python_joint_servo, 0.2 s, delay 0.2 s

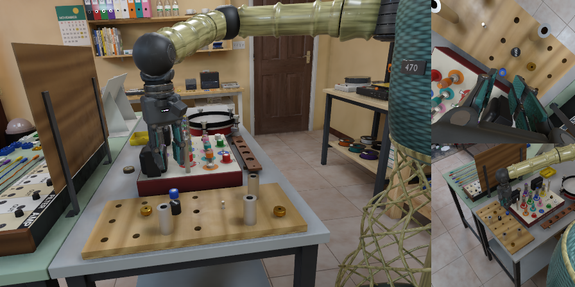R joints 95 34 77 103 -88 -80 138, 727 -65 129, -1 -1 -100, 94 34 -1, 34. Torso joints 672. Base. Camera 657 528 361, -7 -94 -33, -99 9 -6
arm.servo_j([1.659, 0.602, 1.340, 1.798, -1.533, -1.390, 2.407])
arm.gripper.move(0.034)
torso.move(0.672)
base.move(0.000, 0.000, 0.000)

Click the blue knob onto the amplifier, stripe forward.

arm.servo_j([1.586, 0.597, 1.314, 1.786, -1.610, -1.329, 2.413])
torso.move(0.678)
